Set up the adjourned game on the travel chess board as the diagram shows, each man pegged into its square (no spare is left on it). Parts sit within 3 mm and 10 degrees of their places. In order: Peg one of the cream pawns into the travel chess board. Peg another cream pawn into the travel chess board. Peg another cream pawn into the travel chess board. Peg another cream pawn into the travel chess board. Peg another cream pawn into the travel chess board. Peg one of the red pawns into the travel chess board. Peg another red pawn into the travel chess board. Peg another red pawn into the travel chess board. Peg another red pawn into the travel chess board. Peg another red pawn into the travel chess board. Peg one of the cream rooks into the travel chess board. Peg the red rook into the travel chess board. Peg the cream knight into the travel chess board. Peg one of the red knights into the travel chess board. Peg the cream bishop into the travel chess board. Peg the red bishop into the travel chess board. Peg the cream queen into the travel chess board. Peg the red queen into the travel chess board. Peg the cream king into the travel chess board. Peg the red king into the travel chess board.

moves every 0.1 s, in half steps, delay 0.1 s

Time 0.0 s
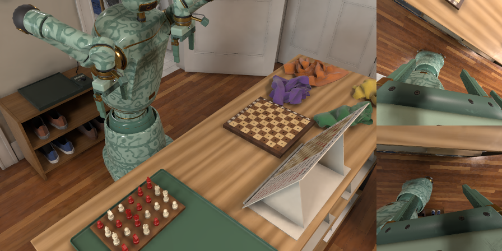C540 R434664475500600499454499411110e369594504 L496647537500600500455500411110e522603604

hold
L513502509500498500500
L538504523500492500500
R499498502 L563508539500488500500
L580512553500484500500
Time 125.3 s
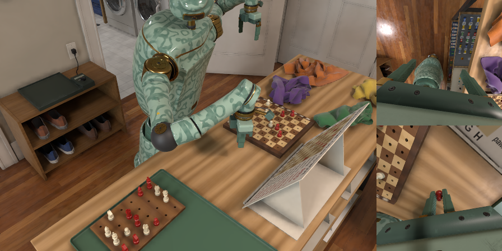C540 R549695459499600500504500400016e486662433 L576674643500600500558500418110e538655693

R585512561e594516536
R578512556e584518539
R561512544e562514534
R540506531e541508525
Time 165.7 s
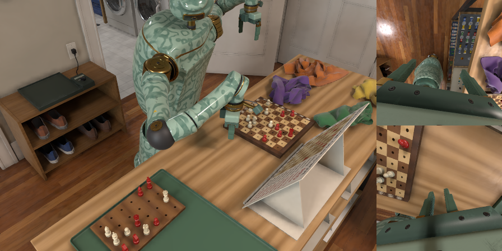C540 R537692466500600501480501402024e477658431 L576674643500600500558500418110e538655693

R428496413498514502500
R426498412500514500500
R426496412500514500500
R426496412500514502500
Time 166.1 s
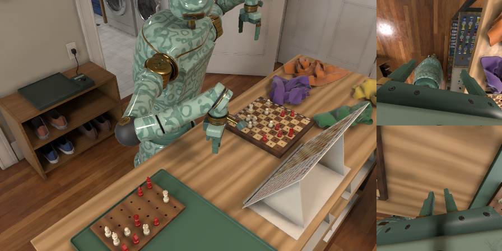C540 R522691447500600501470501405024e453654432 L576674643500600500558500418110e538655693

R430498415498514502500
R428498413498514500500
R428498413500514500500
R428500413500514500500
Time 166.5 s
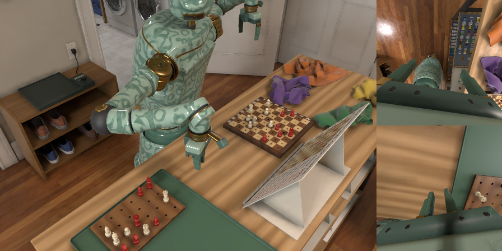C540 R507691427500600500460500408024e436647438 L576674643500600500558500418110e538655693

R430500415498514502500e467488520
R428500413498516502500e474494517
R428502413498514500500e485496510
R428502413498514500500e494502503
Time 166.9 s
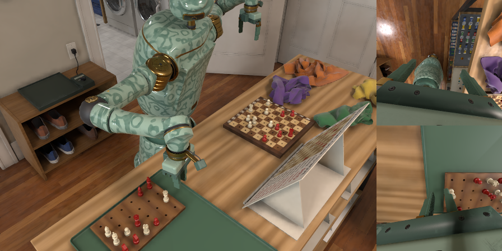C540 R492691408500600501450501413024e429643443 L576674643500600500558500418110e538655693

R430502415498514502500e502504498
R430504413498514502500
R430504413498514502500
R436502417498514500500
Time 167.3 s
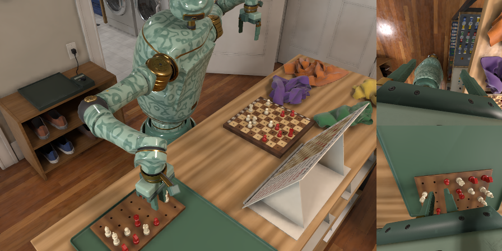C540 R476692389500600500441500419024e428644443 L576674643500600500558500418110e538655693

R443504426498512500500
R455504440498510502500
R469502458498506502500
R485502478
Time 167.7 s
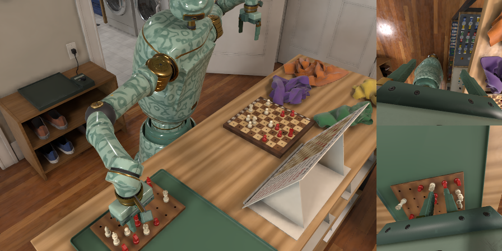C540 R463692373501600501434501425024e435647439 L576674643500600500558500418110e538655693

R497500494
hold
hold
R502500500500502500500
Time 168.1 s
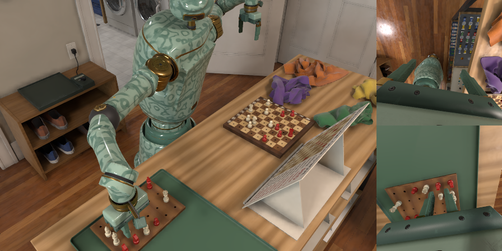C540 R461693371500600500434500425024e437648438 L576674643500600500558500418110e538655693

hold
hold
hold
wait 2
R500506504
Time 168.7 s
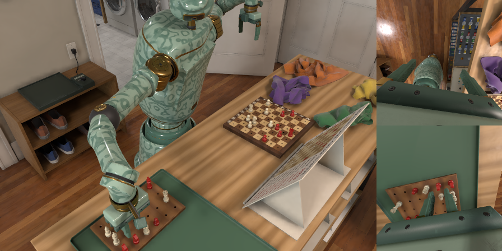C540 R462693371500600500433500426024e437648438 L576674643500600500558500418110e538655693

R501518506
R501550504
R500576502
R498564500
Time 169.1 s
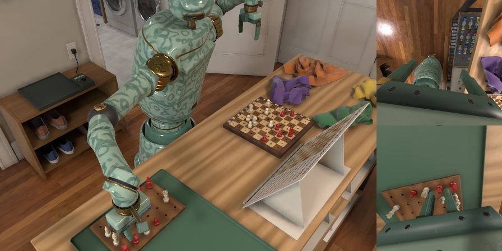C540 R462703371500600500433500426024e435648439 L576674643500600500558500418110e538655693

R498534502
R500514502
hold
R500502500
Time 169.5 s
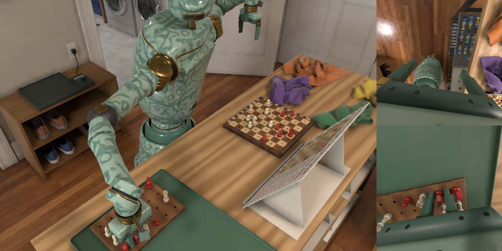C540 R462708371500600500433500426024e435648439 L576674643500600500558500418110e538655693

R500500500500500500476
hold
hold
hold
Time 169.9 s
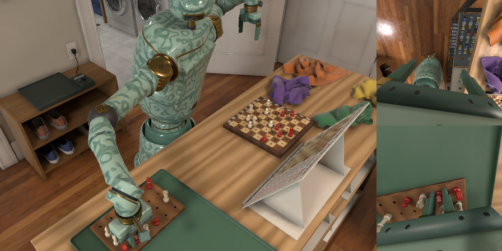C540 R462708371500600500433500426016e435648438 L576674643500600500558500418110e538655693

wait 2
R500486500
R500470500
R500448500
R501436504500498500500
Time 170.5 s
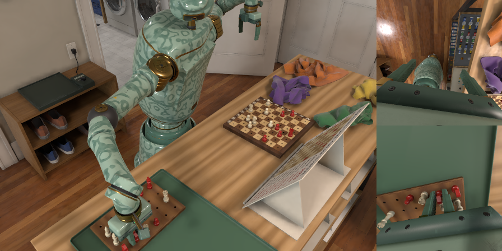C540 R462704371500600500433500426016e435648439 L576674643500600500558500418110e538655693

R519448523500496500500
R543470546500492500500
R563486564502488500500
R573490578502486500500e480494512
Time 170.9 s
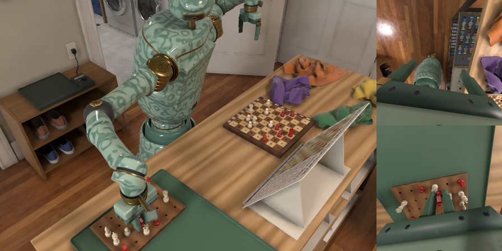C540 R468694378500600499436499423016e433645440 L576674643500600500558500418110e538655693

R578492582502486500500
R580494583502484498500
R580496583504484499500
R580496585504486499500
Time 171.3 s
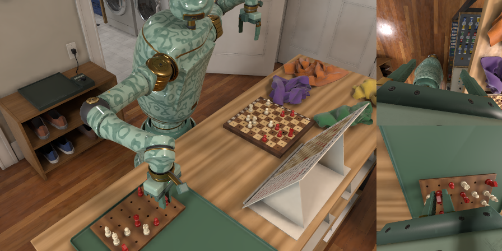C540 R485692395500600499445499416016e430644442 L576674643500600500558500418110e538655693

R580498585502484500500
R580498583502484500500
R580498583502484498500
R580498583502486498500
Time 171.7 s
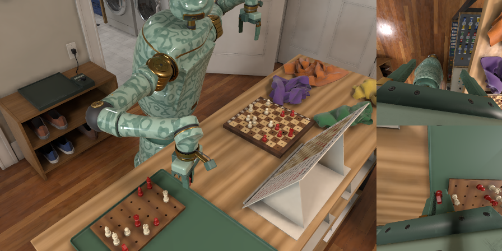C540 R504692415500600499456499410016e436647438 L576674643500600500558500418110e538655693

R580498583502486500500
R578500582500484500500
R578500582500484498500e577528477
R578500582502484498500e583522480
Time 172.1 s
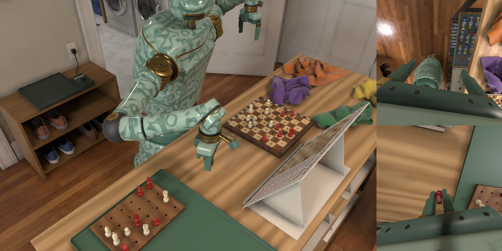C540 R519692431500600499465499406016e447653434 L576674643500600500558500418110e538655693

R579498580500484500500
R579500580500486500500
R579502580500486498500
R578502582502484498500
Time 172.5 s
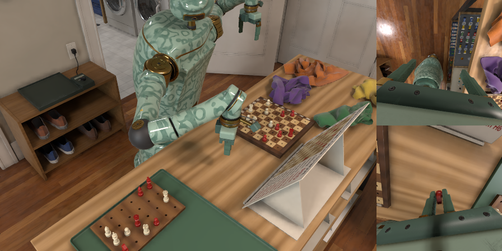C540 R536692448499600499476499403016e466657431 L576674643500600500558500418110e538655693

R579502580502484500500
R579504580500486500500
R579504580500486498500e603512529
R579504580500484498500e600516537
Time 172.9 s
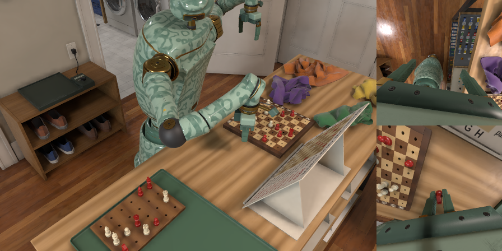C540 R553693466499600499487499401016e489658433 L576674643500600500558500418110e538655693

R577506580500484498500e598512542
R579506580500486498500e595510548
R581506581502486498500e592510558
R579506580502486498500e585512565
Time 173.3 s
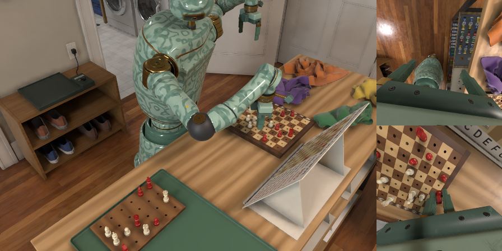C540 R570694484499600499498499400016e511660443 L576674643500600500558500418110e538655693

R573508576500486496500e576512568
R566508567500486498500e565512564
R554506553500490498500e550510555
R538504537500494498500e533510540
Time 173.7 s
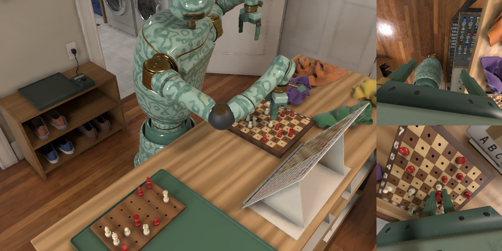C540 R586696501499600500509500400016e530662461 L576674643500600500558500418110e538655693

R520502519500496498500e515506522
hold
hold
R498500500
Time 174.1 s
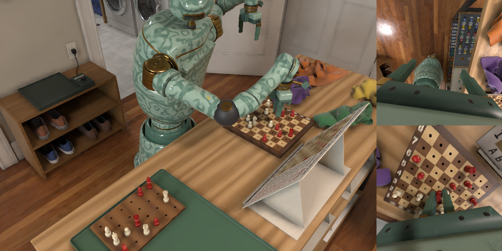C540 R588696503500600499511500401016e532662464 L576674643500600500558500418110e538655693

hold
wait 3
R498526502
R498550504
R498544504
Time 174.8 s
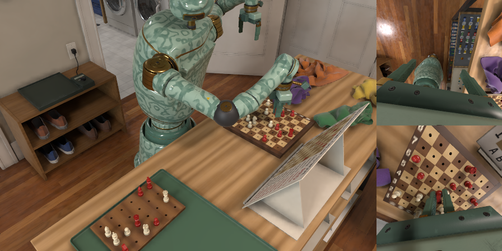C540 R588698503500600500511500401016e532664464 L576674643500600500558500418110e538655693

R500526502
R500518500
R498518500
R498514500
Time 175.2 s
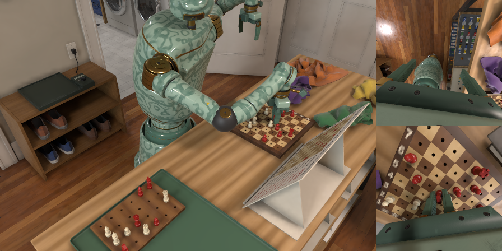C540 R588706504500600499511500401016e531671465 L576674643500600500558500418110e538655693

R500504500
hold
hold
R500502500500500500510
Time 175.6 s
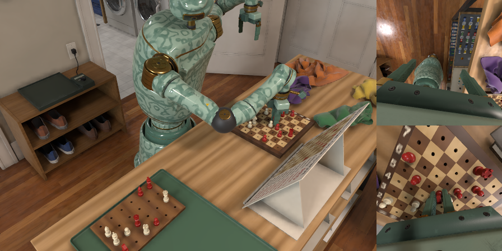C540 R588707504500600500511500401016e531671465 L576674643500600500558500418110e538655693

R500502500500500500508
hold
hold
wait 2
R500484500
